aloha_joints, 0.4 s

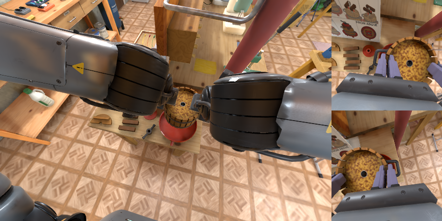R joints 141 18 -113 123 -67 10 16, 452 -70 276, 47 -3 -88, -8 -100 0, 10. L joints 139 22 -113 123 -67 8 6, 461 72 277, 47 -2 -88, -5 -100 -1, 10. Torso joints 552. Base. Camera 221 15 645, 44 11 -89, 24 -97 0
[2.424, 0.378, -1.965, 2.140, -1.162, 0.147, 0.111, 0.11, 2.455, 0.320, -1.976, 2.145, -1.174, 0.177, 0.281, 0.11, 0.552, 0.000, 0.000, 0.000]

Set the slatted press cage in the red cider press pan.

[2.275, 0.336, -2.058, 2.186, -1.093, -0.069, 0.155, 0.00, 2.306, 0.269, -2.065, 2.192, -1.113, -0.037, 0.341, 0.00, 0.552, 0.000, 0.000, 0.000]
